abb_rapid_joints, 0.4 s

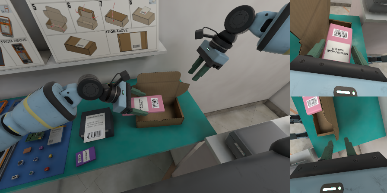R joints 136 60 -107 95 117 -75 -52, 529 -302 196, 5 38 -92, 99 -12 0, 35. L joints 93 25 -74 100 93 -50 -37, 481 -76 124, -3 -80 -60, -99 12 -11, 80. Torso joints 402. Base. Head -13 49. Camera 192 -18 504, 64 -15 -75, -22 -97 0
T_ROB_R: MoveAbsJ [136.1,60.4,-106.5,95.3,116.9,-74.7,-52.1], vmax, fine, tool0;
T_ROB_R: g_MoveTo 34.8;
T_ROB_L: MoveAbsJ [93.5,25.1,-74.1,99.5,92.6,-50.0,-37.0], vmax, fine, tool0;
T_ROB_L: g_MoveTo 80.0;
Set_torso [401.9];
Set_base [0.0,0.0,0.0];
Set_head [-12.9,48.7];

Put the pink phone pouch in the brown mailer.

T_ROB_R: MoveAbsJ [136.1,60.4,-106.5,95.4,116.9,-74.7,-52.0], vmax, fine, tool0;
T_ROB_L: MoveAbsJ [93.6,12.6,-76.4,85.6,93.8,-51.5,-36.4], vmax, fine, tool0;
T_ROB_L: g_MoveTo 74.6;
